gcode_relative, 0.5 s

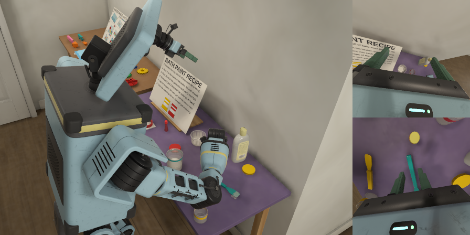R 476 -50 54, 0 0 -100, 96 29 0, 35. L 542 300 463, 75 -21 -63, -4 -96 27, 110. Base. Camera -165 -832 1127, 39 69 -61, 87 -49 0

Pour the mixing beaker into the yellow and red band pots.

T1 G91 G1 X10.2 Y-29.2 Z63.7 A-2.4 B-5.7 C30.4 S34.5
T2 G91 G1 X-19.9 Y-18.2 Z-47.7 A-23.1 B21.1 C15.6 S110.0
